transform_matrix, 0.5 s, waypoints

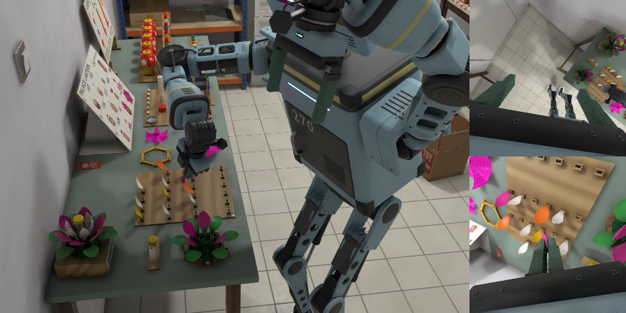R 393 -228 153, 4 -39 -92, -8 92 -39, 5. L 445 318 688, 21 0 -98, 0 -100 0, 110. Base. Camera 898 867 1084, -42 -69 -59, -85 52 0
right matrix: -0.996 -0.076 0.038 0.393 -0.085 0.918 -0.388 -0.228 -0.005 -0.390 -0.921 0.153; gripper: 0.005
left matrix: 0.978 -0.001 0.208 0.445 -0.001 -1.000 0.000 0.318 0.208 0.000 -0.978 0.688; gripper: 0.110
base: 0.000 0.000 0.000

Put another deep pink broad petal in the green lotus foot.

right matrix: -0.471 -0.812 0.344 0.380 -0.882 0.437 -0.178 -0.131 -0.006 -0.387 -0.922 0.163; gripper: 0.000
left matrix: 0.978 -0.001 0.208 0.445 -0.001 -1.000 -0.001 0.318 0.208 0.001 -0.978 0.688
